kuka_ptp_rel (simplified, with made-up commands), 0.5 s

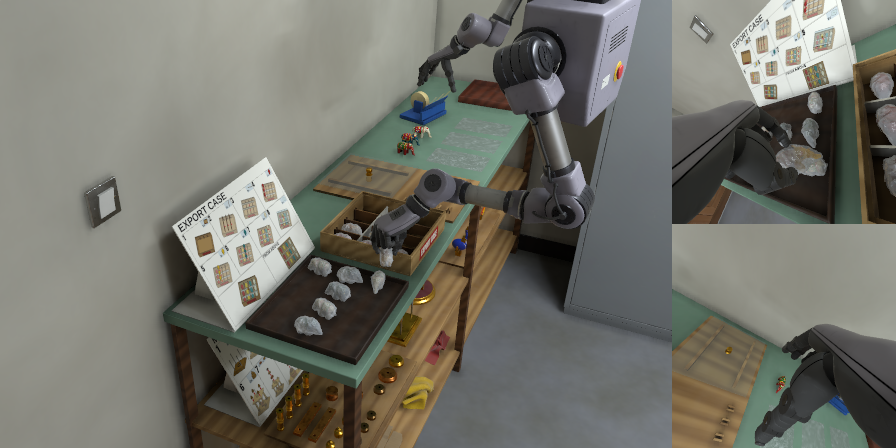R joints -47 140 122 8 -27 133, 507 -299 345, 0 0 -100, 100 0 0, 96, tips 15 -12 123, 26 105 124, 5 106 125, -16 106 122, -40 102 103. L joints -29 -9 115 -41 -58 53, 298 318 118, 4 7 -100, -69 -72 -8, 15, tips 13 -26 124, 22 -66 125, 5 -45 63, -12 -42 56, -28 -39 51. Torso joints 670. Base. Camera -467 1587 1081, 51 -69 -51, -81 -59 0

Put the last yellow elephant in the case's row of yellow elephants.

R: PTP_REL {A1 0.00, A2 0.03, A3 -0.01, A4 -0.02, A5 0.01, A6 0.05}
L: PTP_REL {A1 -1.18, A2 3.83, A3 7.31, A4 34.71, A5 3.93, A6 -51.10}
L: GRIP(0.0)
